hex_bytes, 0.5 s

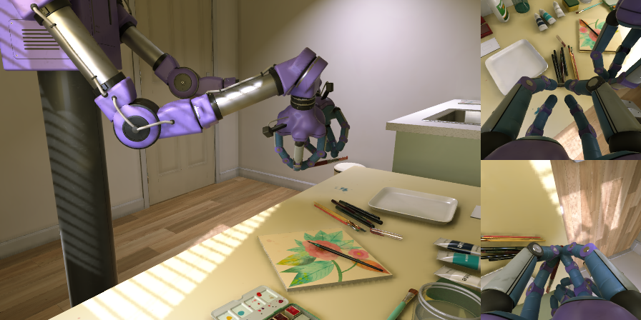R 155 255 939, 2 93 36, 17 -36 92, 0, tips 0 -8 176, 12 5 178, -1 12 178, -14 -4 174. L 263 231 1013, 18 70 -69, -56 -50 -66, 29, tips 0 24 179, 24 0 179, 0 -24 179, -24 0 179. Camera 1117, 0 25 97, 100 0 0

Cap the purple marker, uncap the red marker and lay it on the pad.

8017FF800800800800FFF8008008008008008008008008008008008007ED81493B800800800DA3800800800800800800800800800800800800
